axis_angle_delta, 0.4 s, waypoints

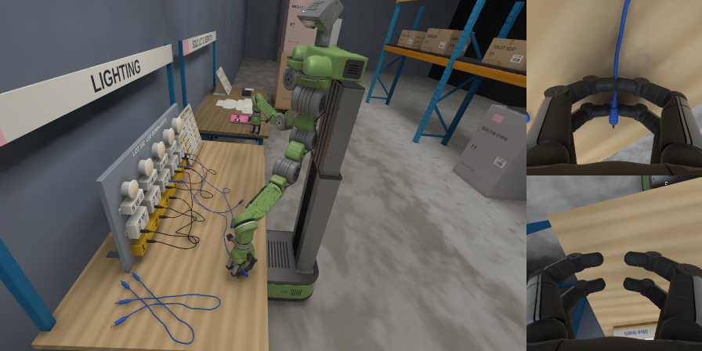R 272 -484 919, 0 0 -100, 18 98 0, 22, tips 18 -19 131, 18 19 131, -18 19 131, -18 -20 131. L 294 544 785, 0 0 -100, -74 -67 0, 0, tips 18 6 129, 18 -3 129, -18 -11 129, -18 11 129. Base. Camera 293 1166 1636, -6 -84 -54, -100 1 10

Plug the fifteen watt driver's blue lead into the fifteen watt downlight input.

right position: 0.0 0.0 0.0; rotation: 0.64 -0.77 -0.03 0.1; gripper: 2.2; thumb: 0.0 0.0 0.0; index: 0.0 0.0 0.0; middle: 0.0 0.1 0.0; ring: 0.0 0.0 0.0
left position: 5.0 -3.6 13.8; rotation: -0.01 0.02 -1.00 20.1; thumb: 0.0 -1.3 -0.9; index: 0.0 2.0 -1.5; middle: 0.0 2.0 -1.3; ring: 0.0 -2.1 -1.3
base: 0.0 0.0 0.0
